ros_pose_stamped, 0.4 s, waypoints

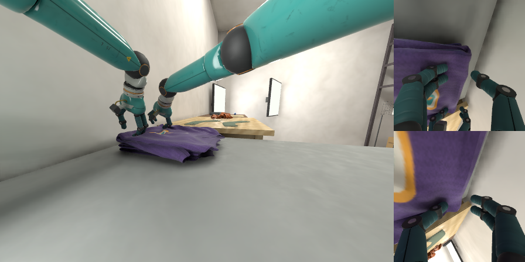R 866 -189 85, 75 2 -66, 46 70 54, 42, tips 0 -30 145, 12 29 147, -12 29 147. L 730 -53 85, 52 12 -85, 59 67 45, 43, tips 0 30 146, 12 -29 147, -12 -29 147. Base. Head -28 10. Camera 178 -44 166, 87 -46 -17, -47 -88 0
right_pose: {position: {x: 0.8660, y: -0.1895, z: 0.0852}, orientation: {x: 0.347, y: 0.843, z: 0.166, w: 0.376}}
right_gripper: {position: 0.0419}
right_thumb: {thumb_x: 0.0000, thumb_y: -0.0300, thumb_z: 0.1454}
right_index: {index_x: 0.0115, index_y: 0.0290, index_z: 0.1466}
right_middle: {middle_x: -0.0115, middle_y: 0.0289, middle_z: 0.1465}
left_pose: {position: {x: 0.7300, y: -0.0526, z: 0.0853}, orientation: {x: 0.372, y: 0.886, z: 0.159, w: 0.224}}
left_gripper: {position: 0.0425}
left_thumb: {thumb_x: 0.0000, thumb_y: 0.0304, thumb_z: 0.1460}
left_index: {index_x: 0.0115, index_y: -0.0294, index_z: 0.1465}
left_middle: {middle_x: -0.0115, middle_y: -0.0291, middle_z: 0.1470}
base: {forward: 0.0000, left: 0.0000, turn_left: 0.000}
head: {pan: -0.489, tilt: 0.176}

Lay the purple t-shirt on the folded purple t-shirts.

right_pose: {position: {x: 0.8561, y: -0.1997, z: 0.1098}, orientation: {x: 0.345, y: 0.843, z: 0.171, w: 0.375}}
right_gripper: {position: 0.0423}
right_thumb: {thumb_x: 0.0000, thumb_y: -0.0308, thumb_z: 0.1454}
right_index: {index_x: 0.0115, index_y: 0.0292, index_z: 0.1465}
right_middle: {middle_x: -0.0115, middle_y: 0.0290, middle_z: 0.1464}
left_pose: {position: {x: 0.7229, y: -0.0552, z: 0.0979}, orientation: {x: 0.372, y: 0.888, z: 0.156, w: 0.220}}
left_gripper: {position: 0.0427}
left_thumb: {thumb_x: 0.0000, thumb_y: 0.0305, thumb_z: 0.1460}
left_index: {index_x: 0.0115, index_y: -0.0292, index_z: 0.1465}
left_middle: {middle_x: -0.0115, middle_y: -0.0283, middle_z: 0.1469}
base: {forward: -0.0001, left: -0.0002, turn_left: 0.000}
head: {pan: -0.487, tilt: 0.176}
